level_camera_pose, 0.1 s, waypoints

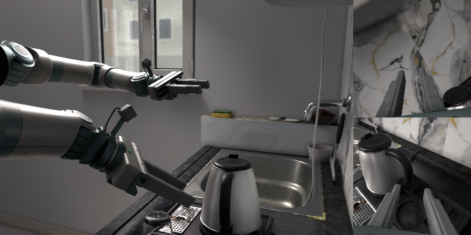R 12 274 635, 76 56 33, 27 18 -95, 44. L 73 82 958, 73 -3 -68, -63 35 -69, 26. Camera 463, 0 18 98, 100 0 0
R503569409576556533527518405044 L518521489573497432437535431026

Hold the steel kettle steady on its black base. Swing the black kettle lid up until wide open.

R507572411578552535530518406044 L524529481580498440441517421026
